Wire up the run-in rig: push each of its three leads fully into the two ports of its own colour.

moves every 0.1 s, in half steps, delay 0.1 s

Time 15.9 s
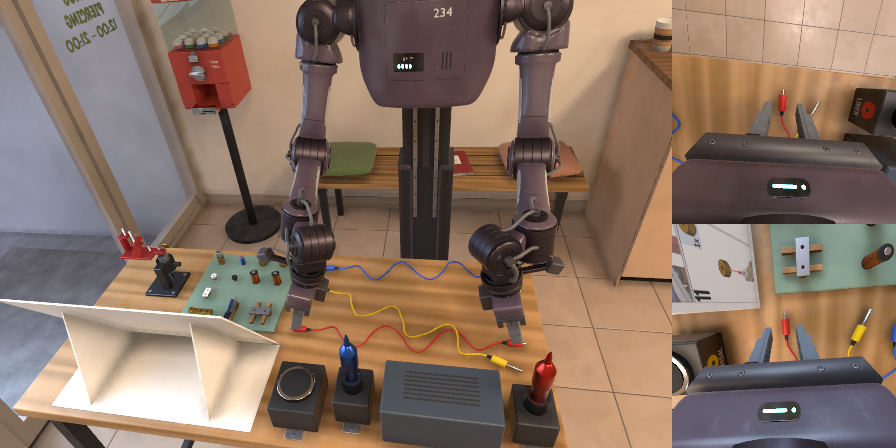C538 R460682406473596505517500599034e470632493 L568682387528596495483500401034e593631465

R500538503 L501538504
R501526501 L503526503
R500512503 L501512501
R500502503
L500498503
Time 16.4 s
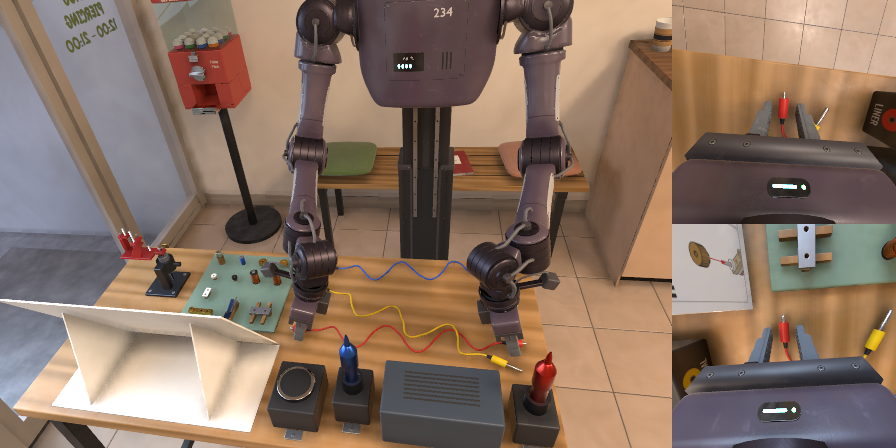C538 R460691406473596505517500599034e468631493 L568691388528596496484500401034e598631464

R501498501499500499466 L500498503500500500466
hold
hold
hold
hold
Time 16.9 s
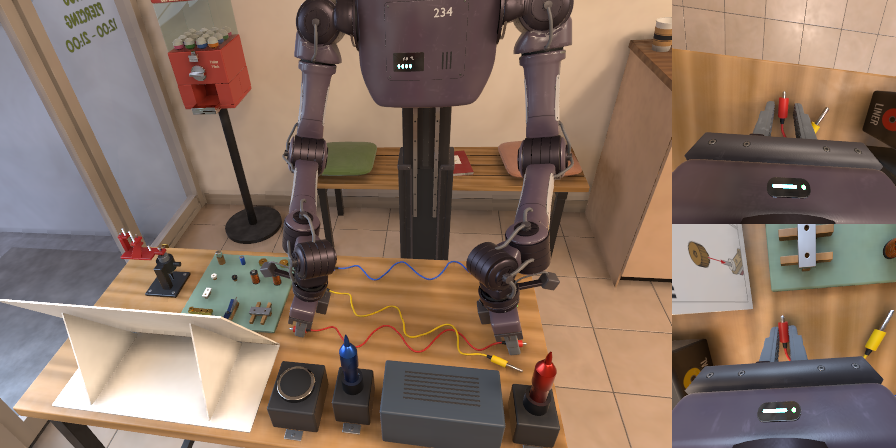C538 R460691406473596505517500599013e468632493 L568691388528596496484500401020e598631464

hold
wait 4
R501498504 L501498504
hold
L501498504
hold
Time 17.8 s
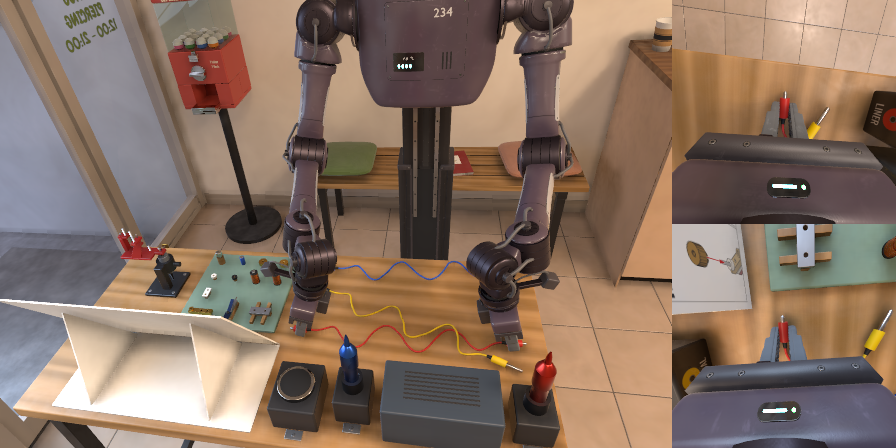C538 R460691406473596505517500599012e468632493 L568691388528596496484500401012e598631464

R501498501
R503494503 L501496501500502500500
R507476501500496500500 L501486501500510500500
R513458499500490500500 L500476500500520500500
R528448494500480500500 L501474499499528501500
R542450489500468500500 L503478497500532500500
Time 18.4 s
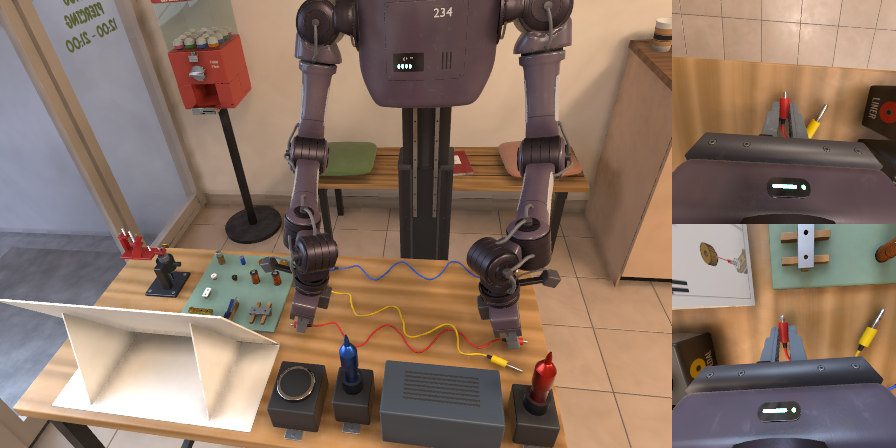C538 R462686406473596504513500599012e469632494 L568688388527596493476500403012e598631465

R552460485501464501500 L501480496500534500500
R554470483501464501500 L500480494500534500500
R554478483500462500500 L500482494500534500500
R554484486500462500500 L500482494500534500500
R554486486499464499500 L500482494500534500500
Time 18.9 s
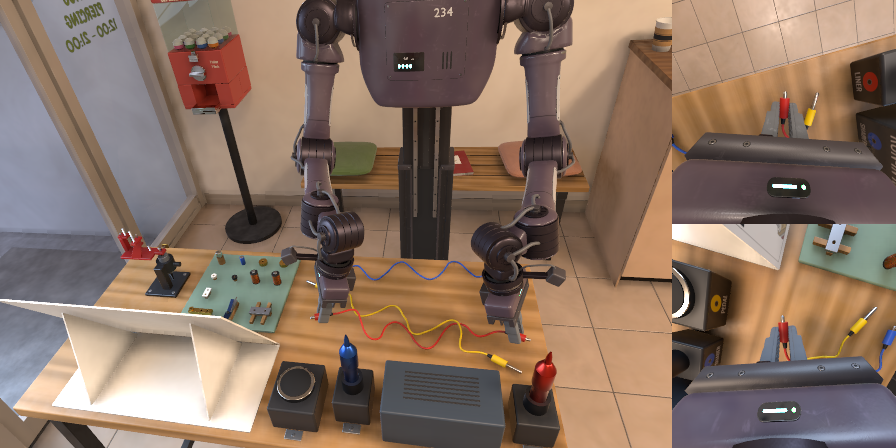C538 R475676402473596495480499598012e473632492 L568683386524596485446500416012e600632466

R552488485499464499500 L500484492500534500500
R550492485500464500500 L501486490500534500500
R550496485500464500500 L500486489500534500500
R552496485501462499500 L499488487500534500500
R551496483501462499500 L500490486500534500500
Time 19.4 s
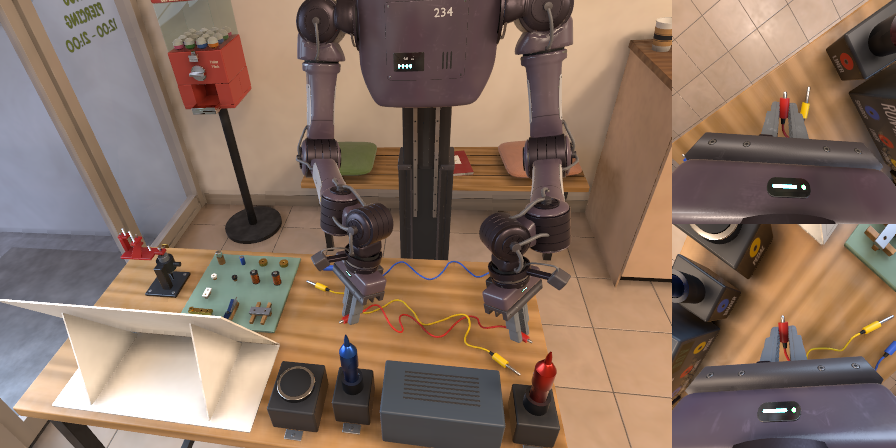C538 R490674397477596486447500585012e476631488 L568679383517596478422500438012e601631465

R550498485500464500500 L500494486501534501500
R552500485499464499500e510490470 L500494486501534501500
R551500483499464499500 L500496486500534500500
R552502482500464500500 L500500486500536500500
R554504480500464500500 L499500484500536500500
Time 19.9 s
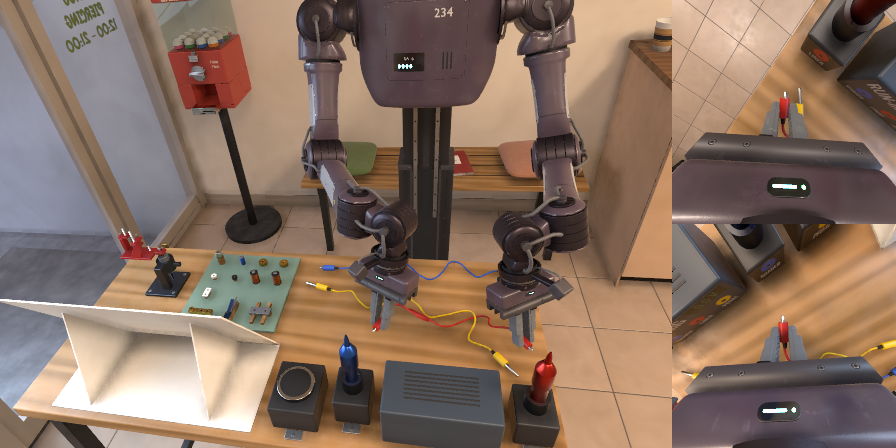C538 R504674392483596479421500561012e479629482 L568677379509596474406500467012e605629461

R555506479500464500500 L499500484499534501500
R557508478501464499500 L499502484499534501500
R558510473500464497500 L497506486500534500500
R561516465499468499500 L494506483500534500500
R558522459499476499500 L496508482500532500500
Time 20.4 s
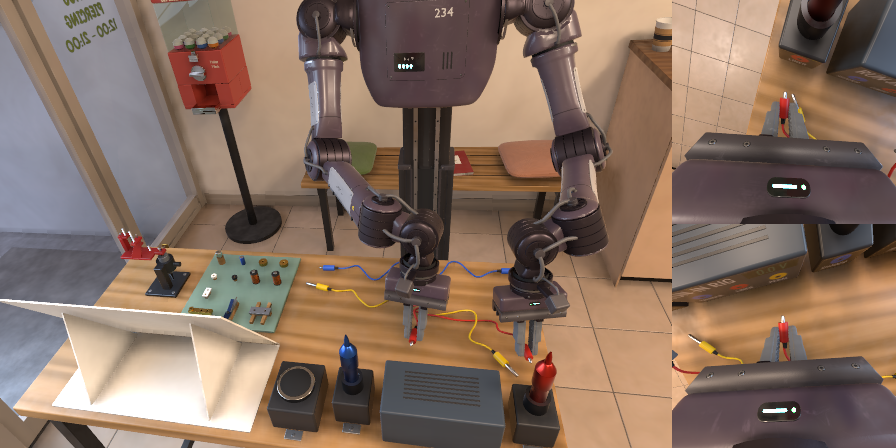C538 R520677385492596475405500530012e482624473 L567679374500596472400500500012e613625456

R538522462499488499500 L496510479500524500500
R517518469 L496512479500512500500
R504510484 L494506489
R499500499500500500500
hold
